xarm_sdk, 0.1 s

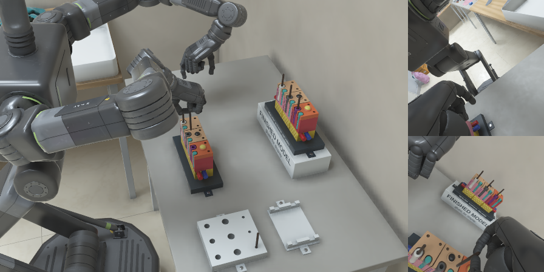R 409 19 215, 6 1 -100, 98 21 6, 0, tips 17 37 106, 19 52 108, 7 44 63, -10 42 57, -22 41 52. L 439 231 204, 0 -1 -100, 98 19 -1, 49, tips 15 -3 124, 15 -90 125, 6 -44 74, -10 -41 66, -21 -39 59. Base. Camera 381 -965 1037, 5 73 -68, 100 -7 -1
right.set_servo_cartesian([408.6, 18.9, 214.6, 176.4, 0.3, 101.9])
right.set_gripper_position(0)
right.move_thumb(17.4, 36.6, 105.9)
right.move_index(19.0, 52.5, 108.0)
right.move_middle(6.9, 44.5, 62.6)
right.move_ring(-10.4, 41.9, 56.6)
right.move_little(-21.9, 41.4, 51.6)
left.set_servo_cartesian([439.0, 230.6, 204.4, -179.6, 0.5, 100.8])
left.set_gripper_position(434)
left.move_thumb(15.3, -3.0, 124.3)
left.move_index(14.8, -90.3, 125.1)
left.move_middle(6.1, -43.6, 74.0)
left.move_ring(-10.1, -40.6, 65.8)
left.move_little(-21.2, -39.4, 59.4)
base.move(0.0, 0.0, 0.0)

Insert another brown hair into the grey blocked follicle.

right.set_servo_cartesian([400.5, 32.9, 213.6, 176.3, 0.3, 101.9])
right.set_gripper_position(2)
right.move_thumb(18.5, 41.7, 102.6)
right.move_index(20.2, 46.5, 104.7)
right.move_middle(6.9, 44.5, 62.5)
right.move_ring(-10.6, 42.1, 56.5)
right.move_little(-21.8, 42.3, 50.7)
left.set_servo_cartesian([438.9, 230.8, 203.8, -179.6, 0.5, 100.8])
left.set_gripper_position(436)
left.move_thumb(15.0, -3.3, 123.9)
left.move_index(14.7, -90.1, 125.1)
left.move_middle(6.1, -43.6, 74.1)
left.move_ring(-10.1, -40.5, 65.2)
left.move_little(-20.7, -39.3, 59.1)
base.move(0.0, 0.1, 0.0)
